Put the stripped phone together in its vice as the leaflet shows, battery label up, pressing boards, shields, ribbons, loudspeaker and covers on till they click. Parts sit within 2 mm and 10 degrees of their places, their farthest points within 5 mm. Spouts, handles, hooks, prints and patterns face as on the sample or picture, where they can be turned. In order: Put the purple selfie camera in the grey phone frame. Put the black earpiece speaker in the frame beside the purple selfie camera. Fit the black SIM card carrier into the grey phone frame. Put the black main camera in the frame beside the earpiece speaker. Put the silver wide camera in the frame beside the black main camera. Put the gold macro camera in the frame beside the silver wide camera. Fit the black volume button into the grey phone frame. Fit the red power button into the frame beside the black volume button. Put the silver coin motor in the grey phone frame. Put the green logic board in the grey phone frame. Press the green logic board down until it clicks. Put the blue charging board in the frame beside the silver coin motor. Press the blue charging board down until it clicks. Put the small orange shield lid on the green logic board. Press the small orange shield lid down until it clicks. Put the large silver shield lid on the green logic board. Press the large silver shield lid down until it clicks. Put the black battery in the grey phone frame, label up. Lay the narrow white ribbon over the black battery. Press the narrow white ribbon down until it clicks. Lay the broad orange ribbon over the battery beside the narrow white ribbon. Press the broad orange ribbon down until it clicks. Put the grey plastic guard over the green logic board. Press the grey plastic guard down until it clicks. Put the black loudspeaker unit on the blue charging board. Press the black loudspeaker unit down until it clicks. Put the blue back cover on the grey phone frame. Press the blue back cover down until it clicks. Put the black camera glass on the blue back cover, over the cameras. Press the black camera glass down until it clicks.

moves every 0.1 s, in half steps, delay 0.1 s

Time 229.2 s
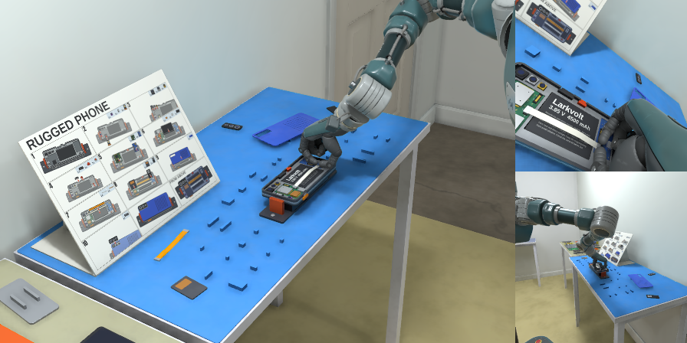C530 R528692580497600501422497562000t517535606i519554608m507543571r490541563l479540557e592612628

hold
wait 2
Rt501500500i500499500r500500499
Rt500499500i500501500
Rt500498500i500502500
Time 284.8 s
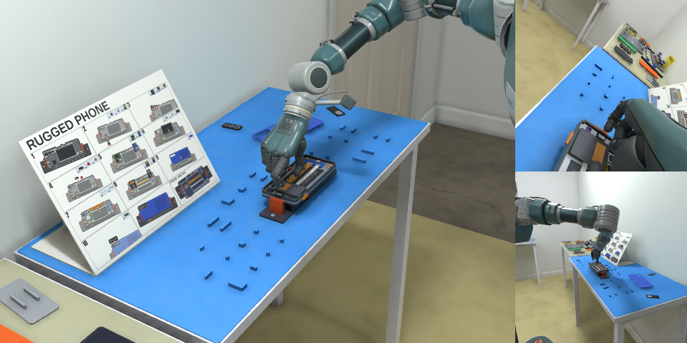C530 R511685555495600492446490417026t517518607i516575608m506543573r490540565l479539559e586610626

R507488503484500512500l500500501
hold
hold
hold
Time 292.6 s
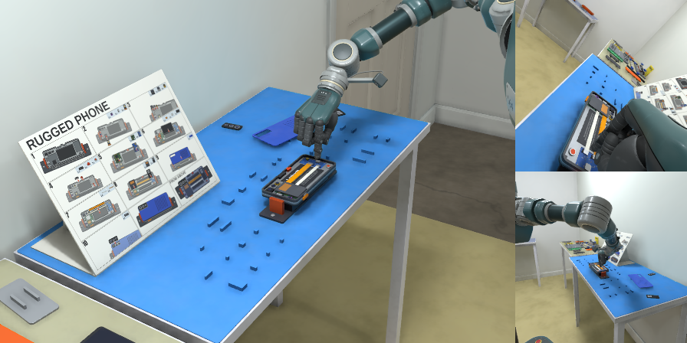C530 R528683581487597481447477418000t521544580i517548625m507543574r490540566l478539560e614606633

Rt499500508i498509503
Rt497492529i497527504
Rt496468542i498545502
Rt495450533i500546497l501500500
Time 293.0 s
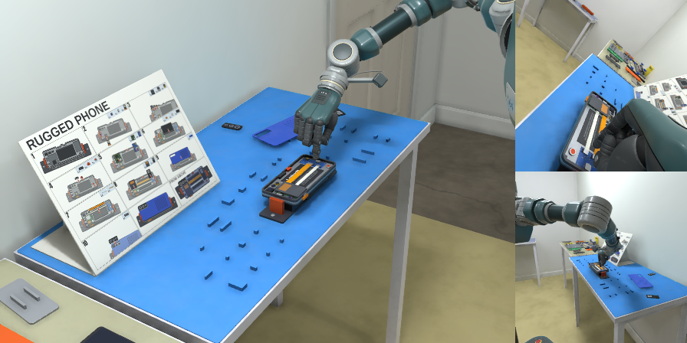C530 R528683581487597481447477418000t520543592i515559627m507543574r490540566l478539560e614606633

Rt497456514i501530495
Rt498473499
hold
hold
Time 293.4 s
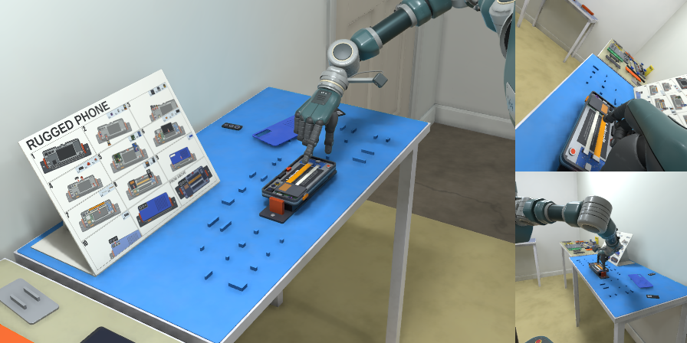C530 R528683581487597481447477418065t515492624i515602625m507543574r490540566l478538560e614606633

hold
R504478512500508500500t500502501i499498501
R507458527500522500500t500508501i499492500
R512466541502542499500t500512501i500489500
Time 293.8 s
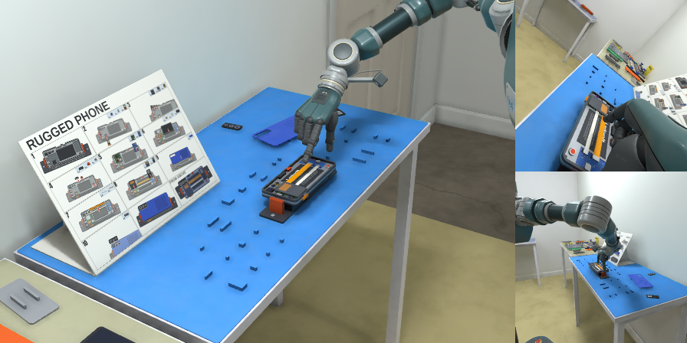C530 R528682582487597481445477420069t515489623i515601625m507543574r490540566l479538560e615605633

R513486547503558498500t500513500i500490495
R512498541503554498500i500489488
R509500530502544499500t500503498i501488483
R507502527500540497500t500501497i501490488e522484497
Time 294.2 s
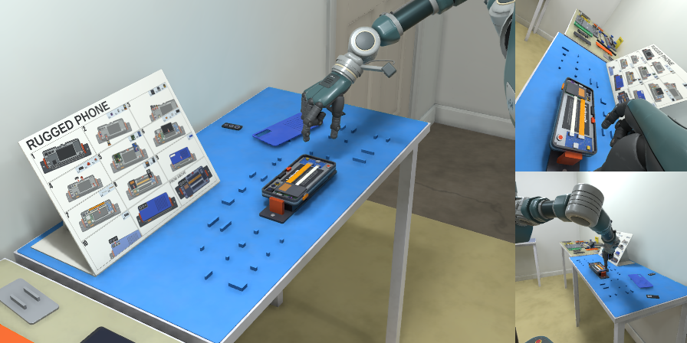C530 R530677591483598488421479443045t515504626i515585620m507543574r490540566l479538560e627599632

R507502527500538497500t500505493i501490494
R507500524502534499500t501511485i501497499
R507502520502532499500t501510485i501495500
R505502521502532499500t501509489
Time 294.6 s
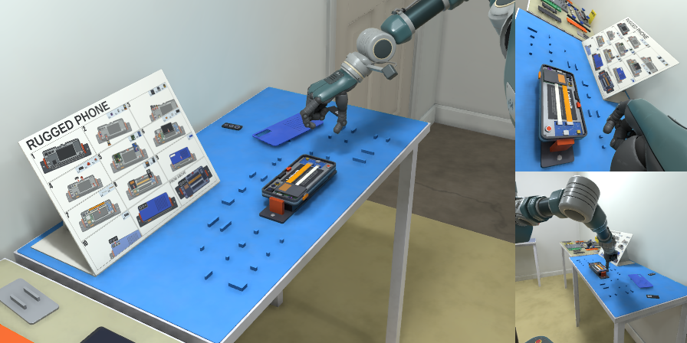C530 R531677597481598493408480466032t516511617i517573608m507543574r490540566l479538560e631595631

R506502523500534497500t501509496
R509502533500548497500t500503499i501495498m500500499r500501499l500501499
R511502544500562497500t500499500i500500499m499500500r500501500l500501500
R510500549500570497500t500502499
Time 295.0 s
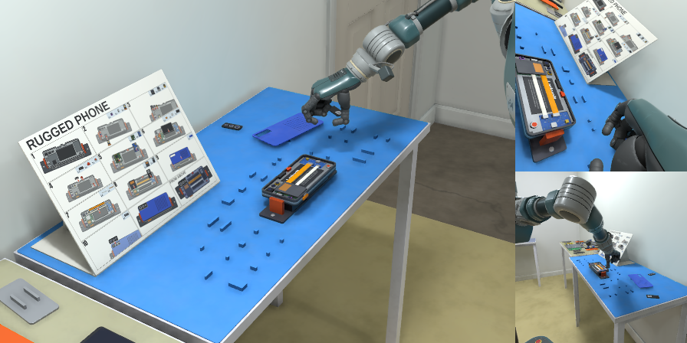C530 R533677603482598498402482492020t517521607i517569608m507543574r490540566l478539560e635597631

R511500551499570496500i499502501
R510500552499570496500
R511502551499570496500t500505499i501494498m501500498r500500498l501500498
R510504549499570496500t500501500i500501500m501500500r500499500l501500500
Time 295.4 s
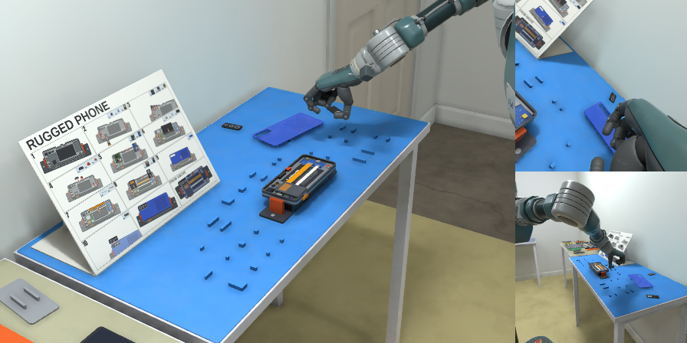C530 R535677614486599505410485541018t517523606i517570608m506543574r490541566l478539560e636599631

R511502551499570496500i500502501
R510502552498570497500r500500501
R511502551498570497500
R510502552498570497500
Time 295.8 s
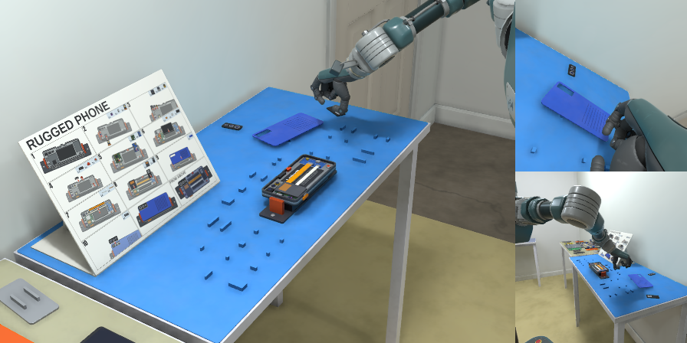C530 R538677626492599509441488580017t517524606i517570608m507543574r490540566l479539560e628601632

R510502552498570497500
R511502551496570498500
R511502551496570498500
R512502552497570500500
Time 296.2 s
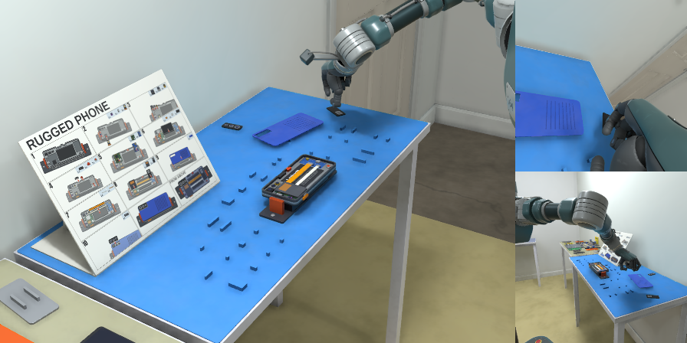C530 R540677637497600508488492599017t517524606i517570608m507543574r490540566l479539560e619603633

R512500552497570500500
R512500552497570500500
R512500552498568501500
R512502552497568502500e462500498
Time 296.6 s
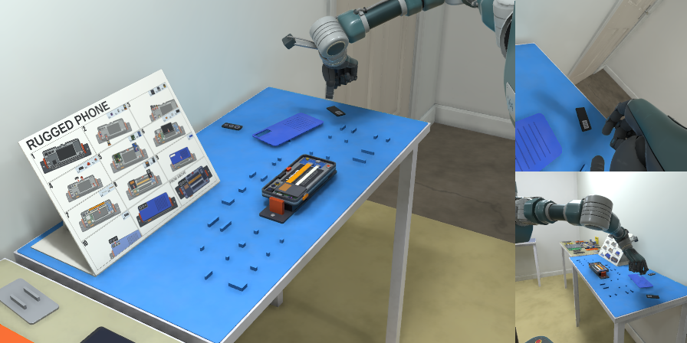C530 R543678649501600505539495592017t517524606i517570608m507543574r490540566l479539560e611604632

R512502552497570502500
R511510554498568501500
R514528554498564501500
R512556545500546503500
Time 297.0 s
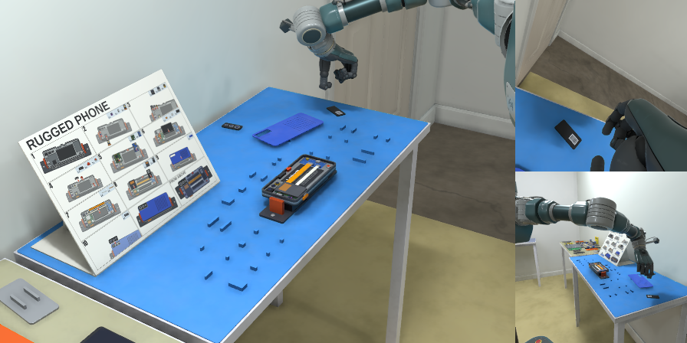C530 R545679661502600501579498561017t517524606i517570608m507543574r490540566l479539560e602605631

R509582533501526502500
R507586520
R505572514
R505540507
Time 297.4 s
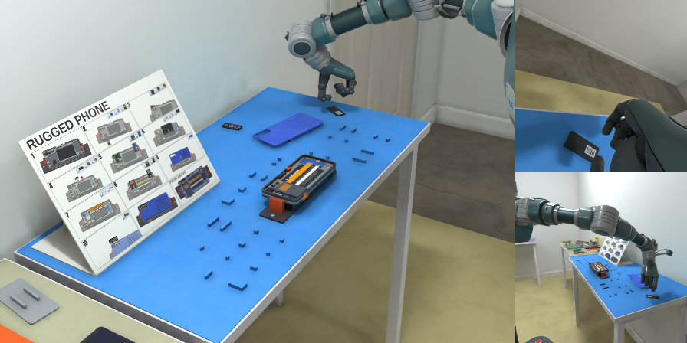C530 R546694668501600500591499541017t517524606i517570608m507543574r490540566l479539560e593612628

R503514500
hold
hold
hold
hold
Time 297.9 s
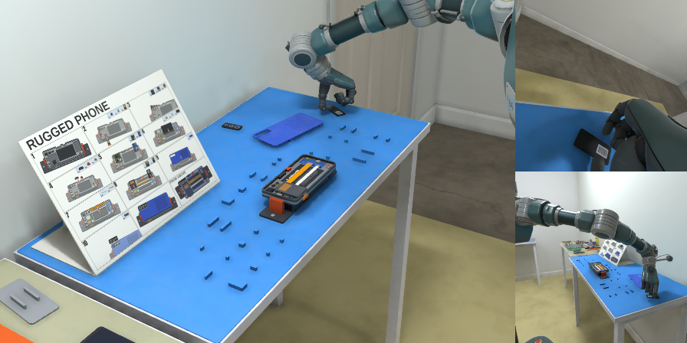C530 R547699669501600500591499542017t517524606i517570608m507543574r490540566l479539560e591614627

R502498499
hold
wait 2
R502508499
R501516502501502502500
